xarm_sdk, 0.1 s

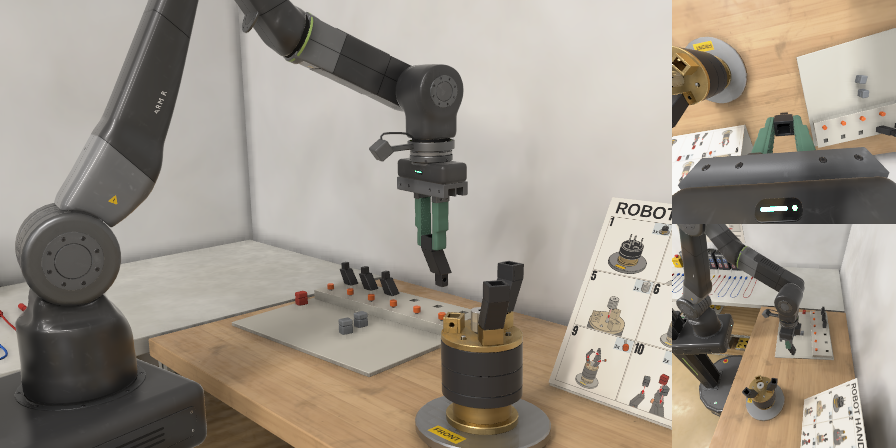R 523 -243 216, 1 2 -100, 27 96 2, 25. Base. Camera -393 -896 466, 72 67 -19, 67 -74 -4
arm.set_servo_cartesian([523.0, -243.0, 216.0, 178.8, 0.1, 164.5])
arm.set_gripper_position(197)
base.move(0.0, 0.0, 0.0)

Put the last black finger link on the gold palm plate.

arm.set_servo_cartesian([487.2, -271.8, 228.6, 179.3, -0.1, 147.5])
arm.set_gripper_position(4)
base.move(-0.1, -0.1, 0.0)
